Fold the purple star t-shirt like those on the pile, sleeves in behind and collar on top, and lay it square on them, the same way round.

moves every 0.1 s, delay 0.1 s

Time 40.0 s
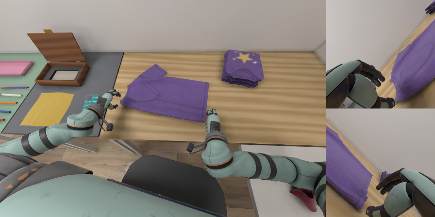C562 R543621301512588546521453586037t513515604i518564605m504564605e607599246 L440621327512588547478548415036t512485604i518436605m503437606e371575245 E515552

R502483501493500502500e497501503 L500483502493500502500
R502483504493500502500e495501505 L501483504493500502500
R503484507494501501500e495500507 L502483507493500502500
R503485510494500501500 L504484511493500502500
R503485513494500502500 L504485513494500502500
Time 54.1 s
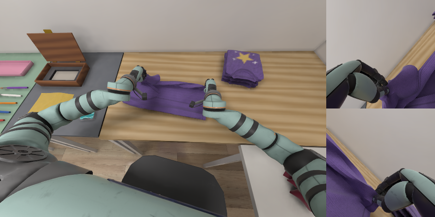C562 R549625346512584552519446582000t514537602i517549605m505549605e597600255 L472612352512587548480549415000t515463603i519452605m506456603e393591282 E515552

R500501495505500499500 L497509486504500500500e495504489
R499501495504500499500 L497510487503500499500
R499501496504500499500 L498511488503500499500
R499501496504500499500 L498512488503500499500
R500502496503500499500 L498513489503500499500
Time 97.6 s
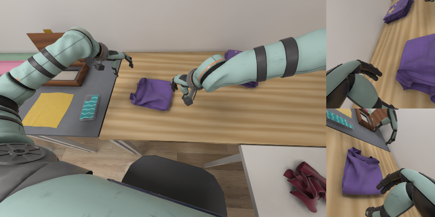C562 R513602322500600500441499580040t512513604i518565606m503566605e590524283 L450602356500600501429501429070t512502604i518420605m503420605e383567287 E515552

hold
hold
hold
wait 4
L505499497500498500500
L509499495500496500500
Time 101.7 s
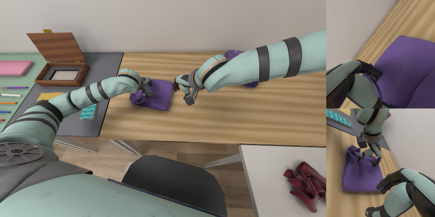C562 R514602322500600500442500581040t512513604i518565606m503566605e591524283 L474628345500600500476500403070t513502604i518420605m503420605e400588293 E515552

L492499501
L492499501
L492499501
L492499501
L492500501
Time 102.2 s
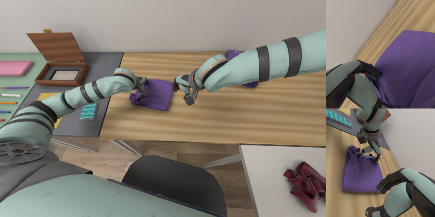C562 R514602322500600500442500581040t512513604i518565606m503566605e591524283 L469628347500600500476500403070t513502604i518420605m503420605e396586291 E515552

L492500501
L492499501
L492498501
L492499501501500500500
L492499501
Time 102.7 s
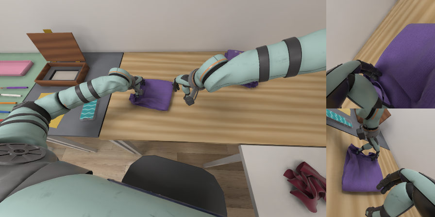C562 R514602322500600500442500581040t512513604i518565606m503566605e591524283 L465629348500600500476500403070t513502604i518420605m503420605e393584289 E515552

L492499501
L492499501
L492499501
L492499501
L492499501
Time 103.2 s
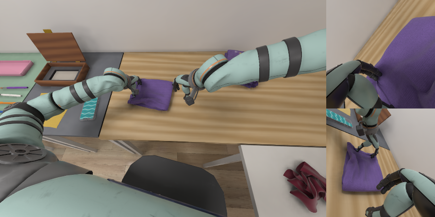C562 R514602322500600500442500581040t512513604i518565606m503566605e591524283 L460629349500600501475501403070t513502604i518420605m503420605e390582287 E515552

L492499502
L492499502
L492499501
L493499501
L492499501
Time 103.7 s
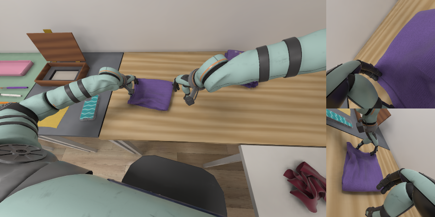C562 R514602322500600500442500581040t512513604i518565606m503566605e591524283 L455630350500600501476501403070t513502604i518420605m503420605e387580285 E515552

L492498501
L493498501
L493499501
L494499501
L494498500
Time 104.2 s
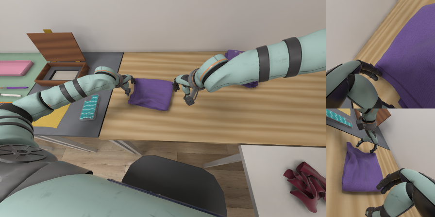C562 R514602322500600500442500581040t512513604i518565606m503566605e591524283 L451630351500600501475501403070t513502604i518420605m503420605e385578284 E515552

L496498500
L497499499
L499499499
hold
hold
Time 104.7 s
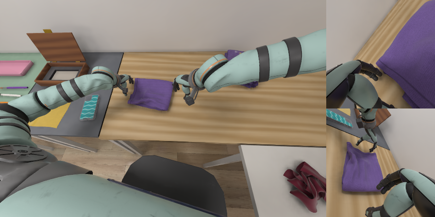C562 R514602322500600500442500581040t512513604i518565606m503566605e591524283 L448630352500600501476501403070t513502604i518420605m503420605e384577283 E515552

L500494499
L498489499
L498485499499500500500
L499483500t500502500i500498500m500498500
L501483499t500507499i500495500m500492500
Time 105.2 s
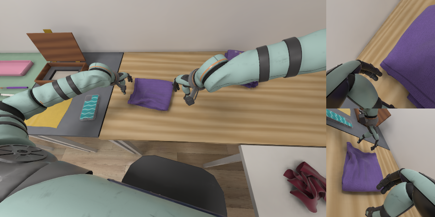C562 R514602322500600500442500581040t512513604i518565606m503566605e591524283 L448626352500600500476500403070t513502604i518420605m503420605e383574284 E515552

L503483498t500508499i500494500m500491500
L507482497i500494499
L510482497
L513483496
L515486495
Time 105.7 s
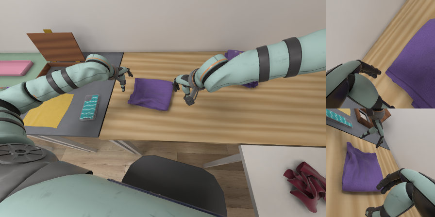C562 R514602322500600500442500581040t512513604i518565606m503566605e591524283 L451617351500600500476500403081t512511603i518414605m503411605e383570286 E515552

L516489495
L515493495
L516496495
L516498495
L516498494
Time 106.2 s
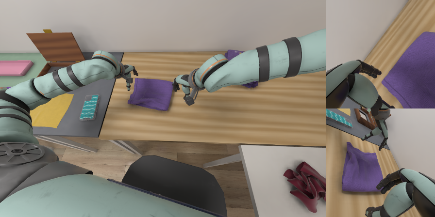C562 R514602322500600500442500581040t512513604i518565606m503566605e591524283 L459614349500600500476500403081t512511603i518414605m503411605e387571290 E515552

L516498494
L514498495
L511498497
L506498498
hold
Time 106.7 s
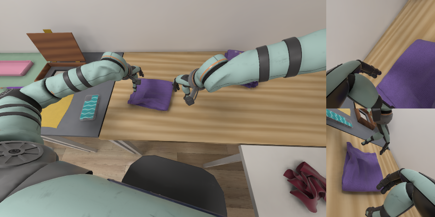C562 R514602322500600500442500581040t512513604i518565606m503566605e591524283 L466613347500600500476500403081t512511603i518414605m503411605e392574294 E515552

L501498498
hold
L502499499
L505499498
L509500497
L514501496
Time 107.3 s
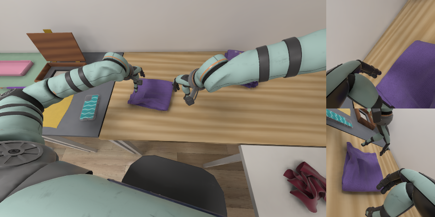C562 R514602322500600500442500581040t512513604i518565606m503566605e591524283 L468614347500600500476500403081t512511603i518414605m503411605e393575295 E515552

L516502495
L516504495
L515505495
L513506495
L510507496
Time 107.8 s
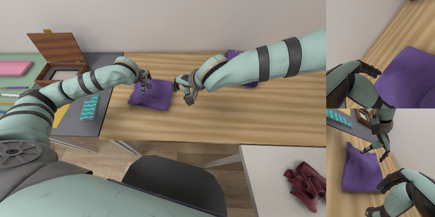C562 R514602322500600500442500581040t512513604i518565606m503566605e591524283 L476617345500600500476500403081t512511603i518414605m503411605e399580298 E515552

L508507497
L506508498501501500500
L504510498
L503511498
L502512498
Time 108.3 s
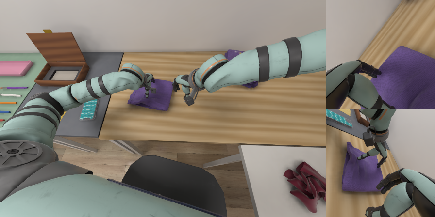C562 R514602322500600500442500581040t512513604i518565606m503566605e591524283 L479622344500600500475500403081t512511603i518414605m503411605e402584298 E515552

L502513498
L501512499
L501508499
L501504499
hold
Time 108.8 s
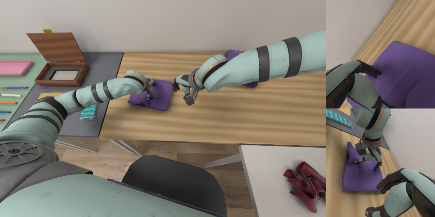C562 R514602322500600500442500581040t512513604i518565606m503566605e591524283 L480629344500600500475500403081t512511603i518414605m503411605e403587296 E515552

hold
Lm501500500
hold
hold
L500500498
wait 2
Li500496499
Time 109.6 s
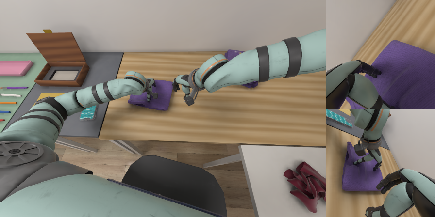C562 R514602322500600500442500581040t512513604i518565606m503566605e591524283 L480630344500600501475501403081t512511603i518414605m504410605e403588296 E515552

L500500499i500495498
hold
Lm500500501
L501499499t501500500i500500501
L501500499
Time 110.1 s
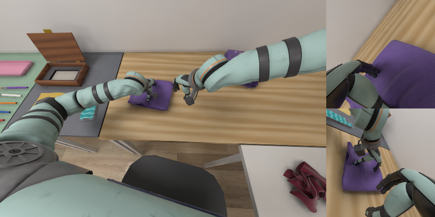C562 R514602322500600500442500581040t512513604i518565606m503566605e591524283 L480630344500600500475501403081t513511603i518409603m504410605e403588295 E515552

Lm499501500
hold
Lt500499500
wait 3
Lm500501500
L501500500499501500500
L502500501499503500500
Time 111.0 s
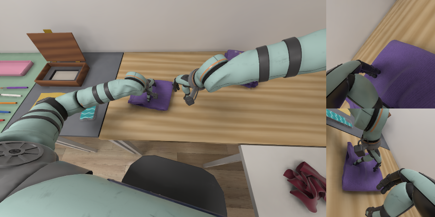C562 R514602322500600500442500581040t512513604i518565606m503566605e591524283 L480630344500600501475501403081t513511603i518411604m503410605e403588296 E515552

L504500502500505501500
L505500502500506500500
L506500502500507500500t501499500m501500501
L506500503500507500500t501498500
L506500503499507500500
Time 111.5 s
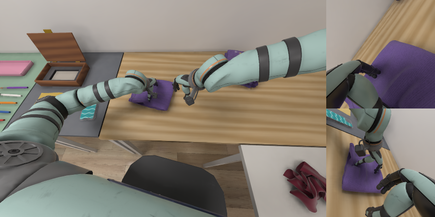C562 R514602322500600500442500581040t512513604i518565606m503566605e591524283 L482630346500600500466500406081t513511603i517412604m503411605e404587297 E515552

L506500503499507500500t500498500i501498499m501500500
L506501503500508500500t500497500
L506500503500508500500m501499500
L505500503499507500500
L506500502499507500500m501499500
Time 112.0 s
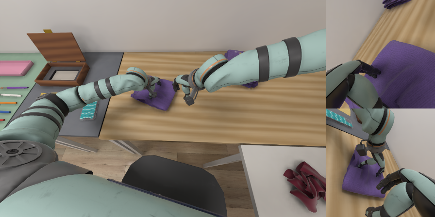C562 R514602322500600500442500581040t512513604i518565606m503566605e591524283 L485630348500600501453501412081t513507603i518413605m503411605e405586299 E515552

L506500502499507500500i500496499
L506500503499508500500m501499500
L506500503500508500500
L505501502500507501500i500498499
L504500501499505501500
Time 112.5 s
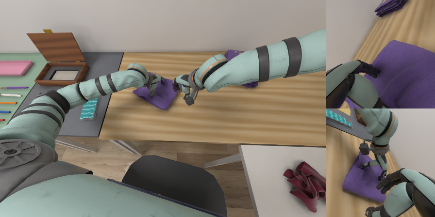C562 R514602322500600500442500581040t512513604i518565606m503566605e591524283 L487630350500600500442500419081t514507603i518409604m504410605e406584300 E515552

L504500501499504500500
Li500501500
L501500500i500502501
hold
Lt499499500
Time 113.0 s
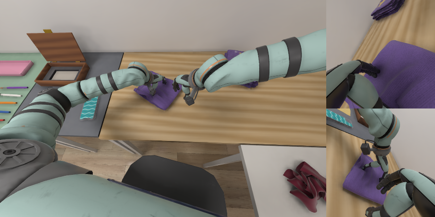C562 R514602322500600500442500581040t512513604i518565606m503566605e591524283 L489630350500600500437500422081t514507603i518409603m504410605e407584301 E515552

hold
hold
Li500501500m500499500
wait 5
Li500501500
hold
Lt500499500
Li500501500
Li500502500
Li500503501
Li500504501
Li500505502
Li499506502
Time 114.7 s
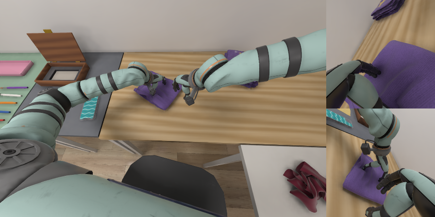C562 R514602322500600500442500581040t512513604i518565606m503566605e591524283 L489630350500600500437500422081t513506603i518414604m504410605e407584301 E515552

Li499506502
Li500506501m499499500
Li500506501
hold
Lt501500501
hold
hold
Lm500498500
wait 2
Li501504501
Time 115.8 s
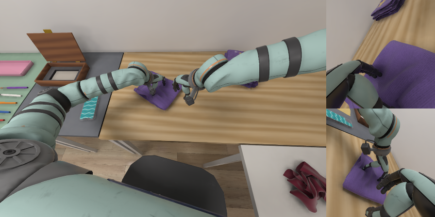C562 R514602322500600500442500581040t512513604i518565606m503566605e591524283 L489630350500600500437500422078t514506604i517420606m503411605e407583301 E515552

hold
Lm500498500
hold
Lt500500499
L502500500500502501500i500503500
L503500501500503501500m500497500
L504501501499504500500t500499501i500502500
L505500501499506500500
L506500502500507501500
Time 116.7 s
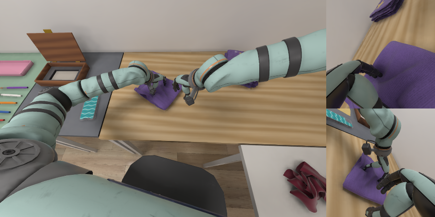C562 R514602322500600500442500581040t512513604i518565606m503566605e591524283 L490630351500600500434500425078t514507603i517421606m503411606e407583302 E515552

L507501503500508501500t500499500
L508500504499509500500
L508500504499509500500
L508500504500509500500m500497499
L508500504500509501500
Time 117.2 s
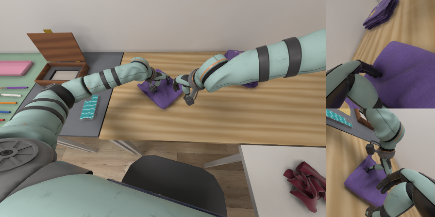C562 R514602322500600500442500581040t512513604i518565606m503566605e591524283 L493630353500600500424500435078t513506603i517421606m503410606e410582305 E515552

L508500503500509501500i501502501
L508500503500509500500
L507500504500509500500
L507500504500510501500t499500500
L508500503500510501500i500501500m500498500
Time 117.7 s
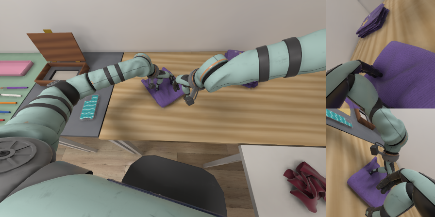C562 R514602322500600500442500581040t512513604i518565606m503566605e591524283 L497630356500600500414500449078t514506603i518421607m504410605e414581307 E515552

L508500503500509500500i500500499
L507500504500509500500i500499500
L507500504500509501500i500499500
L507500503500509501500i500499500
L507500503500509500500m500499500
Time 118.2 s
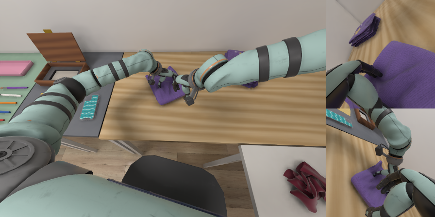C562 R514602322500600500442500581040t512513604i518565606m503566605e591524283 L501630358500600500406500465079t513506603i517421607m504409605e419580310 E515552

L508500503500510500500
L507500503500510501500i500499500
L507500503500509501500
L507500504500509501500t500500499i501498500
L507500503500509501500m499500500
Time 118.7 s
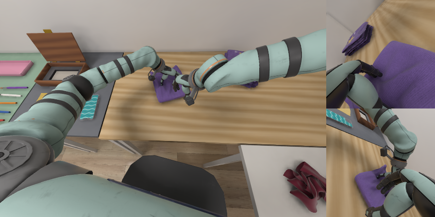C562 R514602322500600500442500581040t512513604i518565606m503566605e591524283 L505630360500600500402500482079t513506603i517420606m504409605e426580312 E515552

L507500503500509500500i500498499
L507500503500509500500i500498499m500501500
L507500503500509501500i500497499
L506499503501509501500
L506499502501509501500
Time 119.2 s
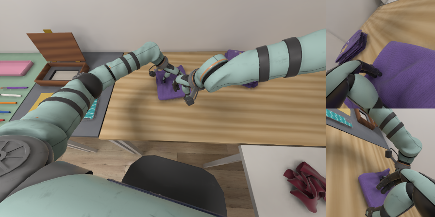C562 R514602322500600500442500581040t512513604i518565606m503566605e591524283 L508630362500600499400500499080t513507602i518418606m503410605e434579314 E515552

L506500502500510501500i500499500
L507500502500509500500i500501500
L506500502500508500500i500501500
L505500502501508501500
L505500502501507501500
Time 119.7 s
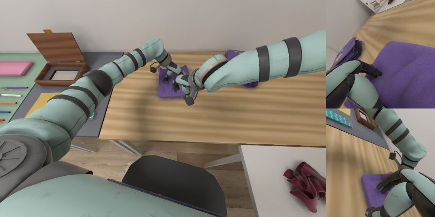C562 R514602322500600500442500581040t512513604i518565606m503566605e591524283 L511630364501600499401501516080t513507602i518418606m503411605e443578315 E515552

L504499501500506501500i500501500
L503500500500505501500m500498500
L502500500501503501500i499502500
hold
L500500499500501501500t501500500i499503501
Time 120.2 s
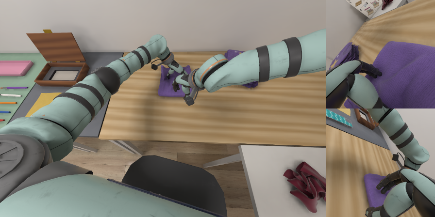C562 R514602322500600500442500581040t512513604i518565606m503566605e591524283 L513630365500600500403500526079t513507602i518419605m503411605e450576316 E515552

hold
Li500504501
Lt500499500m500497500
Lt499499500
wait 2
Rt500497500i500503500m500503500 L500496498501499500500m500497500
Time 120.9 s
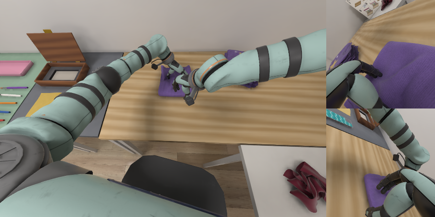C562 R514602322500600500442500581040t512513604i518565606m503566605e591524283 L513630365500600499404500527078t514506602i517420606m504411605e451576316 E515552

R501499499500501500500t500491500i500509500m500509500 L500490498501498500500
R501499499500502500500t500491500i500510500m500509500 L499485498500497501500t499502501
R501500499501502500500 L498482498500496501500t499494503i500502501m500503500
R501500498501503500500m500503500 L497482497501494500500t499490503i500501500m500510500
R501500499500504500500 L496484497501492500500t500491501i500499499m500513500
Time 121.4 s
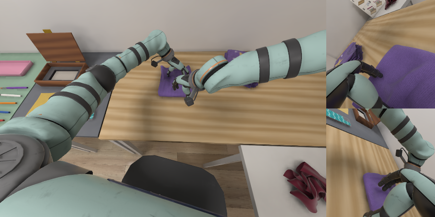C562 R514603322500600500444500583059t512504604i518575606m503575605e591525283 L513624365499600500402499521075t513504604i517423607m504410605e446575316 E515552

R502501500500506500500 L495485497500489500500i501497498m500511500
R503501500500507500500 L493486496500487500500i501499499m500505500
R504501500500506500500 L491488495500487499500i500502500m500503500
R505501500500506500500 L489489494500487499500t500486500i500508501m500504500
R505501500500507500500 L488489493500487500500t500499500i500501500m500502500
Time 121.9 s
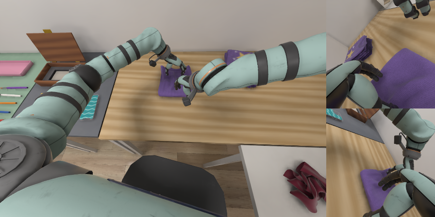C562 R516604322500600500453500588060t512504604i518576606m503576605e591526283 L509617363500600501400500499061t513497604i518423606m504423605e434574316 E515552

R506501500500507500500 L487491492499486500500t500502500i500500499
R506501500500506500500 L487491492499486500500i500498499
R506501501501506500500 L488492491500487500500
R505501501501506500500 L488493491500487500500
R505501500500507500500 L488493491500487500500t500501500
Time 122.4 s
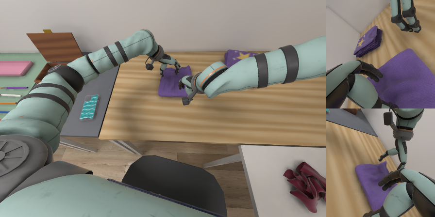C562 R519605323499600501465499594060t512504604i518576606m503576605e592527283 L502613359499600501404500473059t513496605i518425605m504425605e421571314 E515552

R505501501500507500500 L489494491500487500500
R505501501500506500500 L490496490500486500500
R504501501500506499500 L491496490500486500500
R504501501500507499500 L491495490500487500500
R504501501500507500500 L491496488499487500500
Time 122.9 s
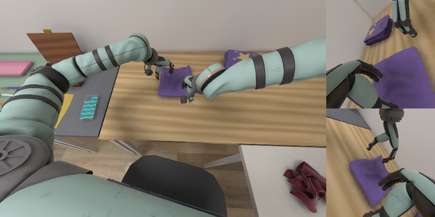C562 R521607324500600500477500597060t512504604i518576606m503576605e591528284 L497611355500600501414500448060t513497605i518425605m504425605e411569311 E515552

R504501501500506500500e498498501 L491496488500486500500
R504500501500506500500 L491496488500486500500
R504500502501506500500 L491497487500487500500
R504500502501507500500 L492497486500487500500
R504500502500507500500 L493496486500487500500
